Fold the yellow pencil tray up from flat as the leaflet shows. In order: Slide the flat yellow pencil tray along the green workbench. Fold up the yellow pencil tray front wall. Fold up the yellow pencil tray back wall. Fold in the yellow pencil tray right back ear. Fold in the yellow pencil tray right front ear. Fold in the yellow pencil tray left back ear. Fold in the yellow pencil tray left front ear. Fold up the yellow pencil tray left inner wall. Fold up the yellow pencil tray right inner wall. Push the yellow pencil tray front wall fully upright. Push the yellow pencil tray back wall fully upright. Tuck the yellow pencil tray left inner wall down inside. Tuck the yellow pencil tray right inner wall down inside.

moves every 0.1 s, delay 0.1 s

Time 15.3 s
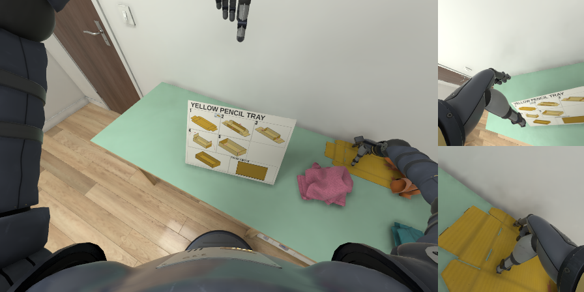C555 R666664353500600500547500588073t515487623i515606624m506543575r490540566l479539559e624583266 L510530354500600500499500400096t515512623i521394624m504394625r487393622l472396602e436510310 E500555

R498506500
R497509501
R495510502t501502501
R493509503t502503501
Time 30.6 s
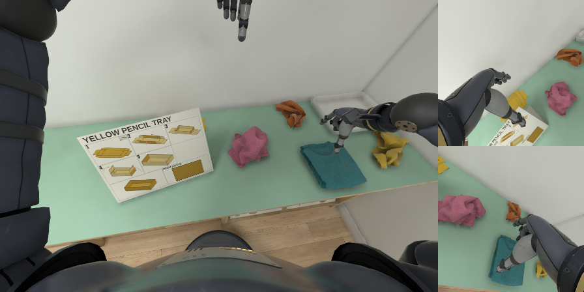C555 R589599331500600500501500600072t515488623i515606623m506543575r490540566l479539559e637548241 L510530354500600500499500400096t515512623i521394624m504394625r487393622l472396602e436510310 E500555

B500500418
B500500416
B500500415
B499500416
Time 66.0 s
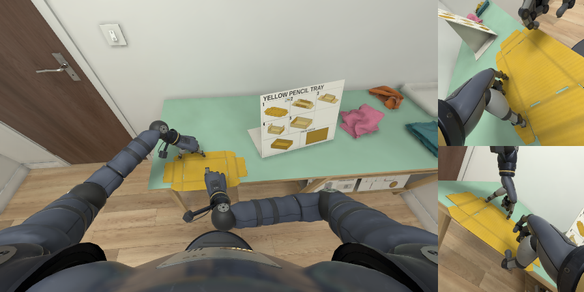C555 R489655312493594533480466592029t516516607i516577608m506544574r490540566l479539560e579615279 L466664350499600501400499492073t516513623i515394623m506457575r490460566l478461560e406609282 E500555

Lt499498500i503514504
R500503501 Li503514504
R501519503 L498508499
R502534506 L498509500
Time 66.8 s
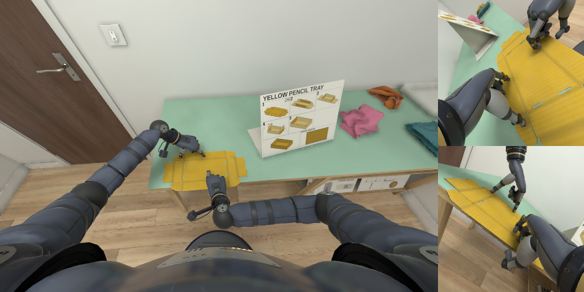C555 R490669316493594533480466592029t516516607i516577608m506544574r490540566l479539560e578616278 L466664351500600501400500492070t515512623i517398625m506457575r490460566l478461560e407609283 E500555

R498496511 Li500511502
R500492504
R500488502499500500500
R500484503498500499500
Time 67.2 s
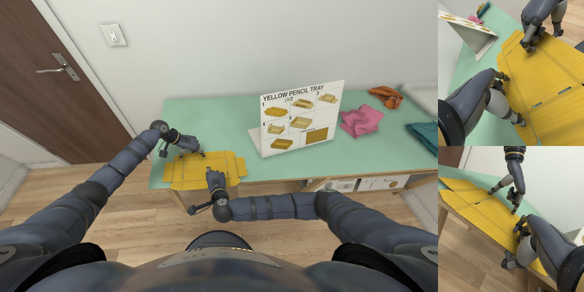C555 R489666319492594533480466592029t516516607i516577608m506544574r490540566l479539560e578616280 L467664351500600501400500492070t515512623i517398625m506457575r490460566l478461560e407609283 E500555

R499480507495500498500 Li500511502
R499476510492500498500e500489516
R498472513491500498500e499486520
R498470517491500498500e497485520 Li499511503
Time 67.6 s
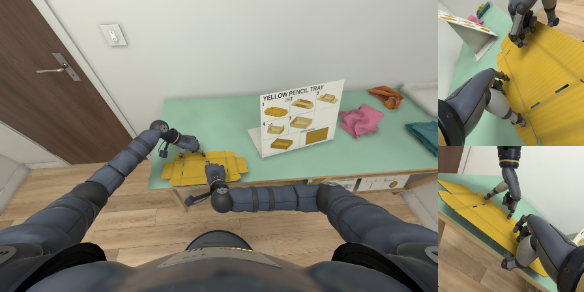C555 R489657322495597525480474594029t516516607i516577608m506544574r490540566l479539560e578613284 L467664351500600501400500492070t515512623i516398624m506457575r490460566l478461560e407609283 E500555

R498470522492500498500e496484520
R497471526493500498500e495484520 Lt499500499
R497474529494500499500t499501500e494484520 Li500511502
R498480527495500499500 Li500510502
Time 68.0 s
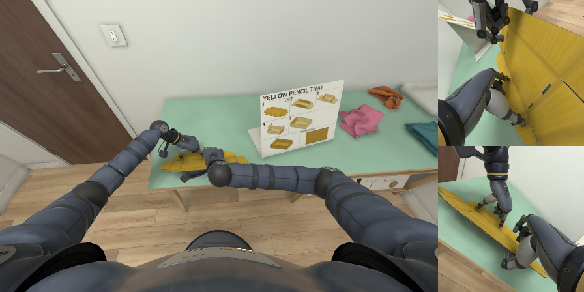C555 R488644331497599514479486597029t516516607i516577608m506544574r490540566l479539560e577606293 L466664351500600501400500493070t515512623i515398625m506457575r490460566l478461560e407609283 E500555

R499500505
R501522482499500500500 Lt501500501
R503535474
R502539478e504515482
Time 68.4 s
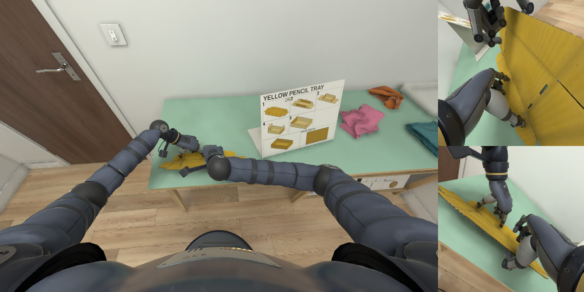C555 R489646330498599510479489597028t515517607i516577608m506544574r490540566l479539560e576605294 L467664351500600501400500493071t515513623i516398625m506457575r490460566l478461560e407609283 E500555

R501541485499500500500t501500500e501511486 Lt501499500i500511502
R500536491498500499500 L496507499
R501522496 L495494497
L494480492
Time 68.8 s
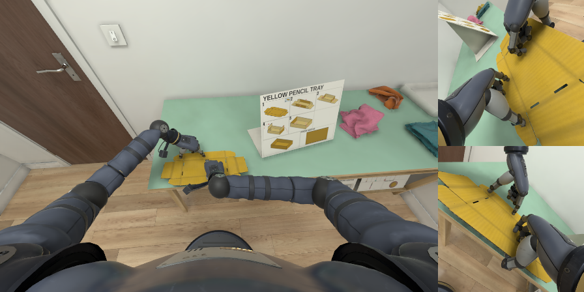C555 R489662323498600509479491597029t516516607i516577608m506544574r490540566l479539560e576611287 L466664351499600500400499492069t515512623i515400625m506457575r490460566l478461560e407609283 E500555

R500501502 L498476480i500501500e480493491
L501482468t500501500i500489498
R499499501 L502496465i500487497
R500500503 L503509469i500491498
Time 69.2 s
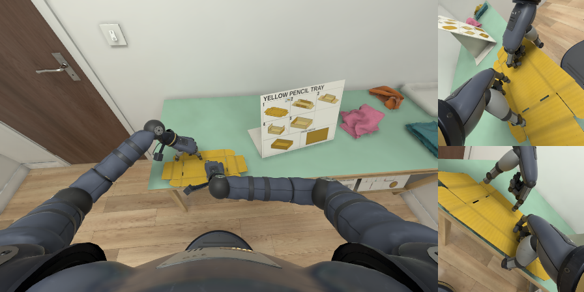C555 R489663323498600509479491597029t516517607i516577608m506544574r490540566l479539560e576611286 L465656340497600501400497492069t515512623i515400625m506457575r490460566l478461560e399607278 E500555

R500500504 L502516482i500496499
R500500503 L500520495
L501522499
L500522499
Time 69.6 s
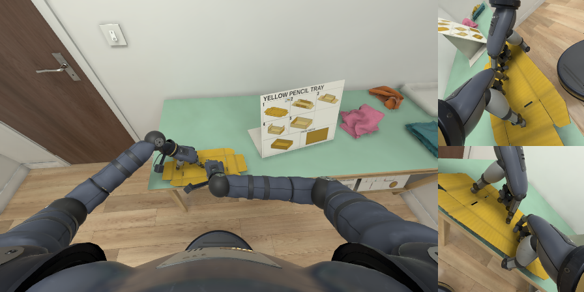C555 R489664324499600509479491597029t516516608i516577608m506544574r490540566l479539560e576611287 L466662334497600500400497492073t515513623i515394623m506457575r490460566l478461560e397609272 E500555

L499519499
Rt500501498 Li501502501
Li501503501
Rt499501498 Lt499499500
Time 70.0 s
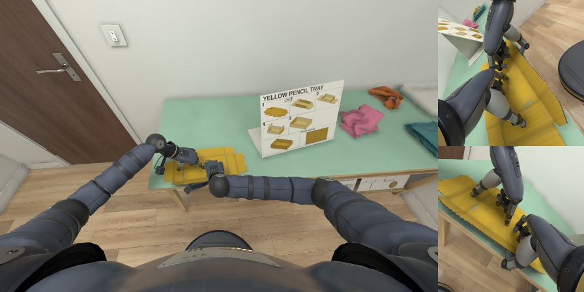C555 R489664325498600509479491597029t516516608i516577608m506544574r490540566l479539560e576611287 L466665335499600501400499492074t516513623i514393623m506457575r490460566l478461560e398610272 E500555

Rt499501498 Lt499498501
Li501504502
Li502505502
hold
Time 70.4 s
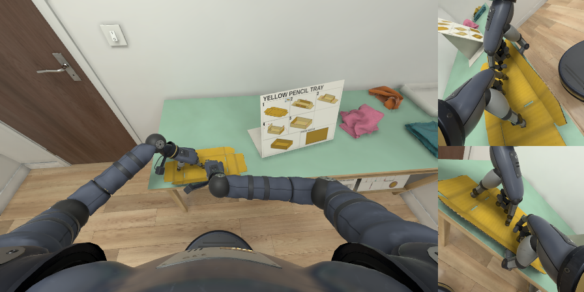C555 R489663325498600509479491597029t516517607i516577608m506544574r490540566l479539560e576611287 L466665335499600501400499492074t515513623i514392623m506457575r490460566l478461560e398610272 E500555

R500499505499499500500 Lt499497501i502505502
R501497510498496500500
R502495514497495500500 Li502506502
R502494515
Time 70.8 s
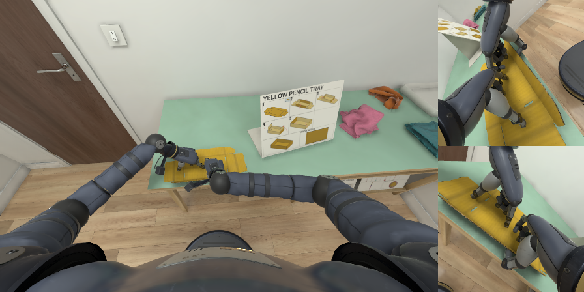C555 R489662327498600508475492596029t517517607i516577608m506544574r490540566l479539560e577610288 L466665335499600501400499492073t515513623i515393623m506457575r490460566l478461560e398610272 E500555

R501495516499499499500
R500498516 Li502507503
R499501516500500500500 Lt499497501
R499503516 Li502508503
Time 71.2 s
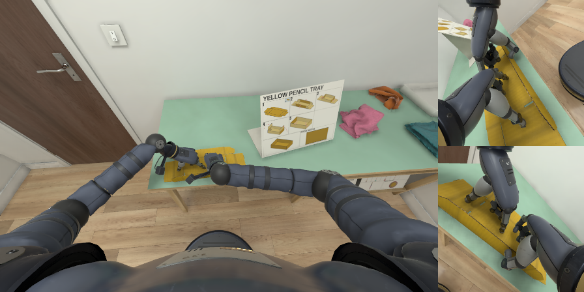C555 R489661332498600507473493596029t517517607i516577608m506544574r490540566l479539560e577608291 L466665335499600501400499492073t515513623i515393623m506457575r490460566l478461560e398610272 E500555

R500505516e497496506 Lt499496501
R500507514t498501499
R500503508
R501493499 Li503508502
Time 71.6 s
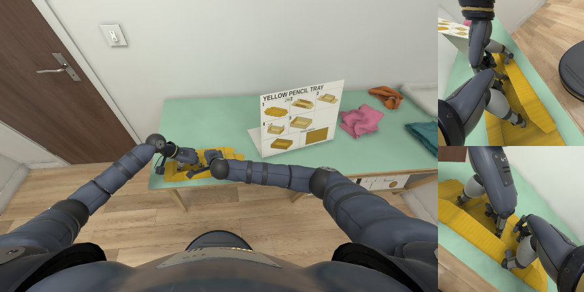C555 R488662337498600507473493596029t516517607i516577608m506544574r490540566l479539560e575606293 L466664335499600501400499492073t515513623i515394623m506457575r490460566l478461560e398610272 E500555

R502487491t499500499 Lt499495501
R503486486
R503486485 Li502509503
R502484488t501499500 Lt498494501i502510503
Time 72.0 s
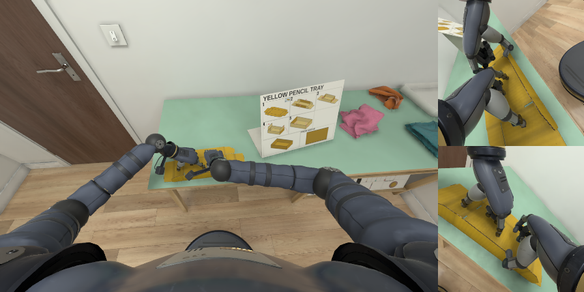C555 R489656332498600507473492596028t515518606i516577608m506544574r490540566l479539560e577606293 L466664335499600501400500492074t516513622i516393623m506457575r490460566l478461560e398610271 E500555

R502483501498499499500e503491508 Li502512504
R504487524496496498500e503483516 Li502514504
R504494541494495498500e500480518 Li502516505
R500500547493495498500
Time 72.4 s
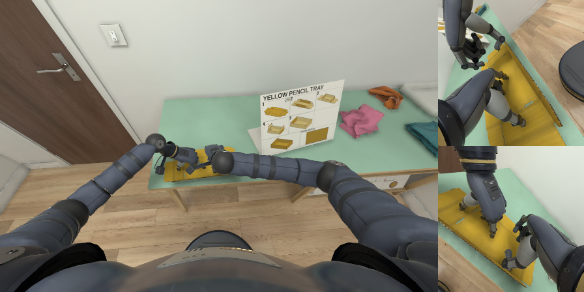C555 R491649337500600504470496595028t516517607i516577608m506544574r490540566l479539560e579602296 L466664335499600501400499491072t515512623i515393623m506457575r490460566l478461560e398610272 E500555

R496504547494494498500
R494509545494494498500
R495519537494494498500
R497532524495494498500
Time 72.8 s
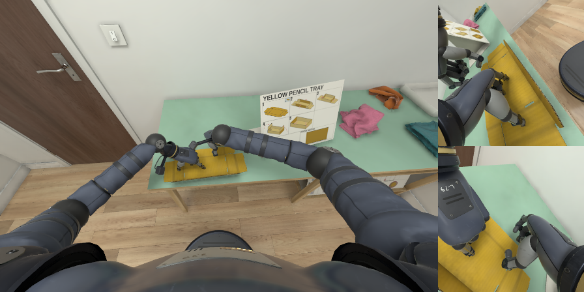C555 R489652356503600494462507592028t516517607i516577608m506544574r490540566l479539560e572595303 L467664335499600501400499492071t515511623i516394624m506457575r490460566l478461560e398610272 E500555

R499537511496496499500
R500530502e491506498
R501520495
R501509488
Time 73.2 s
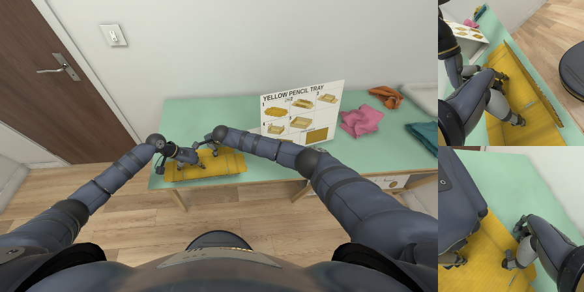C555 R489665359505599489457512590028t516517607i516577608m506544574r490540566l479539560e565597304 L467664335499600501400499492071t515511623i516394624m506457575r490460566l478461560e398610272 E500555

R502501485 Li501515503
R503495487
R502492488
R501489490
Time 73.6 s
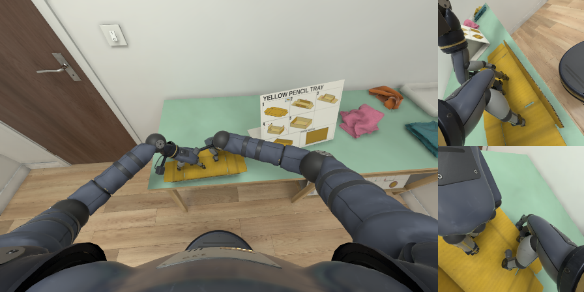C555 R490665353505599490457511590029t516517607i516579608m506544574r490540566l479539560e569598302 L467664335499600501400500492071t515511623i515394623m506457575r490460566l478461560e398610272 E500555

R501490490
R501492489i500496498
R501494487 Lt500497500
R501497486i501495498
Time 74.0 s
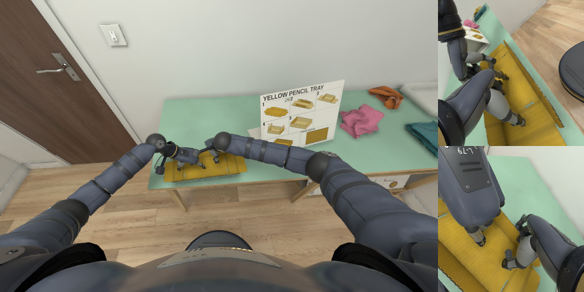C555 R490661348505599489458512590030t516517607i515580608m506544574r490540566l479539560e572598301 L467664335499600501400500492071t515511623i515394623m506457575r490460566l478461560e398610271 E500555

R501499487i501494498
R501502487 Lt500495501
R501505487
R501508488i501494499
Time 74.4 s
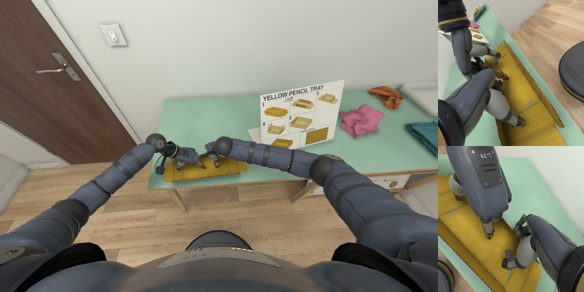C555 R491660342505599489458511590029t516517607i516579607m506544574r490540566l479539560e575599299 L467664335499600501400500492071t515512622i515394623m506457575r490460566l478461560e398610272 E500555

R501504494
R501494504e501493505
R503487513
R506484520i500498500
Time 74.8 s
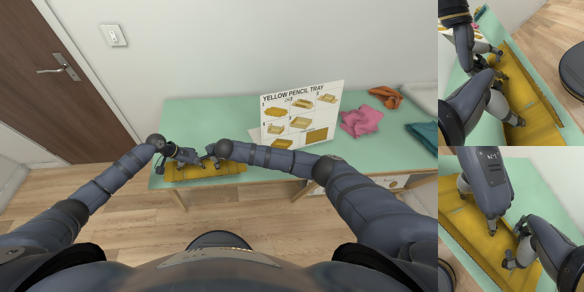C555 R491659342504599490457511590027t516517607i517574606m506544574r490540566l479539560e576599299 L467664335499600501400500492071t515512622i515394623m506457575r490460566l478461560e398610272 E500555

R506487519
R503493511i499503501
Ri499504501
hold
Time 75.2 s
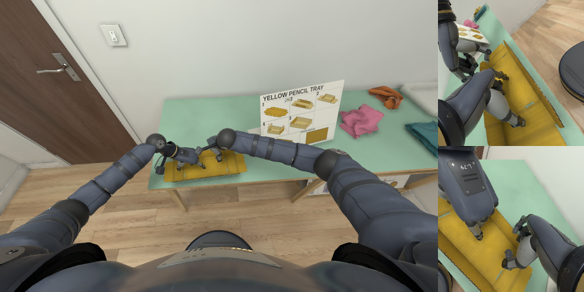C555 R493654347505599489457512590027t516517607i516575607m506544574r490540566l479539560e577596301 L467664335500600501400500492071t515512622i515394623m506457575r490460566l478461560e398610272 E500555

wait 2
Lt501495501
R499502502
R499502503
hold
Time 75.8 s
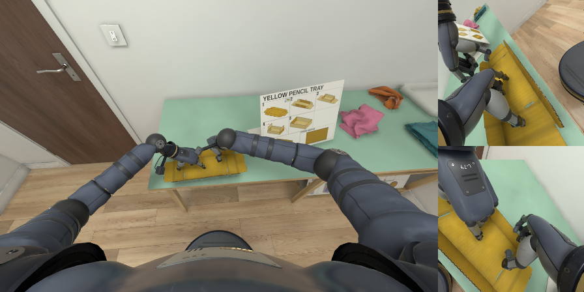C555 R493654347505599489457512590028t516517607i516577608m506544574r490540566l479539560e577596301 L467664335499600501400500492071t515511622i515394623m506457575r490460566l478461560e398610272 E500555

hold
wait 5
Lt501496501
R505498503t499495505i499506507
R520490508502502500500t500491512i499513517
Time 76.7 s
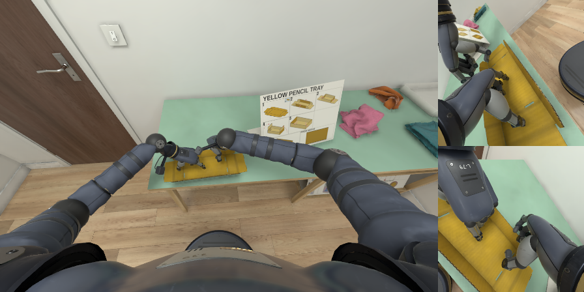C555 R493654347505599489457512590029t516517607i516577608m506544574r490540566l479539560e577596302 L467664335499600501400500492071t515511622i515394623m506457575r490460566l478461560e398610272 E500555

R534484513504504501500t497488516i500509515
R541487513505504502500t499491512
R540496511505504503500t503496505i500501502e534493487
R534513507504505502500t503500501
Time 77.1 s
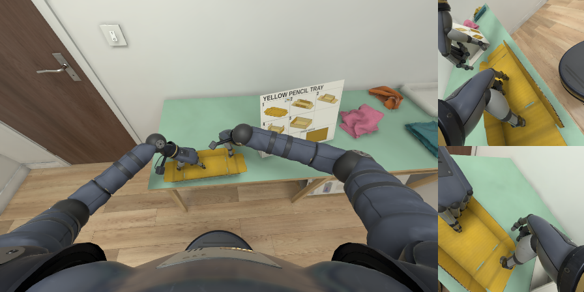C555 R508649352502600496462505592048t514503624i515589625m506544574r490540566l479539560e588593298 L467664335500600501400500492071t515512622i515394623m506457575r490460566l478461560e398610272 E500555

R526526504504504502500t502499500 Lt502495502i501514504
R513529500502502501500t499499500
R505523494501499500500t498499500
R504512485500491500500 Lt502496501
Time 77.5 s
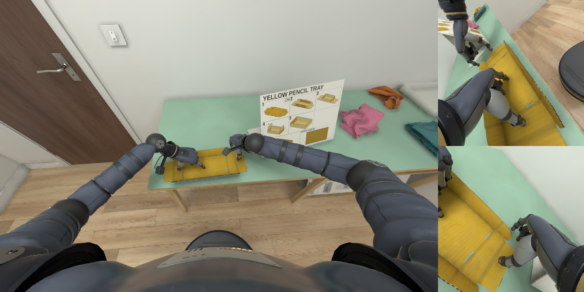C555 R517658353500600500466500594049t516503624i515591625m506544574r490540566l479539560e596595292 L467664335500600501400500492071t515511623i515395624m506457575r490460566l478461560e398610272 E500555

R506502479500484500500 Lt501497500
R504495481500482500500
R499495485499482500500
R493495489499482500500
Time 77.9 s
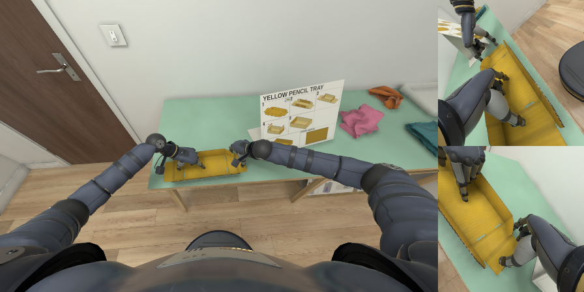C555 R519658344500600501445499584049t515503624i515591625m506544574r490540566l479539560e602593288 L466664335499600501400500492071t515511622i515395624m506457575r490460566l478461560e398610272 E500555

R488497493500482500500e501486510
R486499497499482500500i501499500
R485500502499482500500
R484502508500482500500
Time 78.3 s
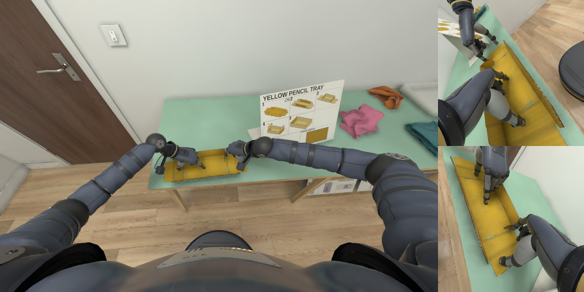C555 R515657341500600500424500566049t515503624i515590625m506544574r490540566l479539560e603587292 L467664335499600501400499492071t515511622i515395624m506457575r490460566l478461560e398610272 E500555

R493502509500482500500
R519500504499482500500i500501500
R542496496499483500500
R549492485500485500500 Lt501497501
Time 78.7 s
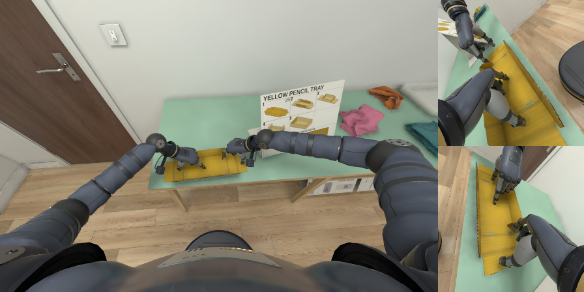C555 R518657343500600500409500543049t515503624i515590625m506544574r490540566l479539560e602580297 L467664335499600501400499492071t516511622i515394624m506457575r490460566l478461560e398610272 E500555

R545490474500489500500
R536493464499494500500
R524500458499498500500
R510512459e516498479
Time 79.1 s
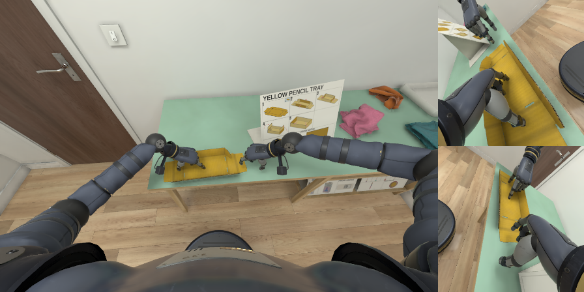C555 R535653330500600501405500530049t515503624i515590625m506544574r490540566l479539560e617573286 L467664335500600501400500492071t515511622i515395624m506457575r490460566l478461560e398610272 E500555

R496519468
R482516485
R476510502
R483504518
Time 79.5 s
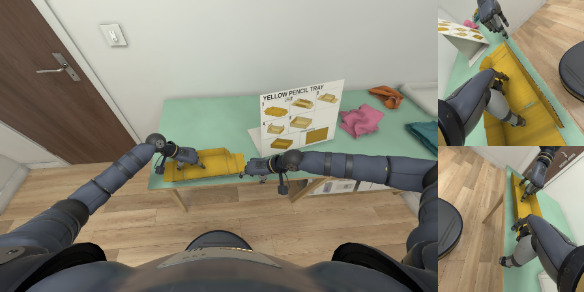C555 R532659319500600500405500530049t515503624i515590625m506544574r490540566l479539560e619574281 L467664335500600501400500492070t515511623i515395624m506457575r490460566l478461560e398610272 E500555

R490499526
R490495524
R487494518
R484495514i499501500
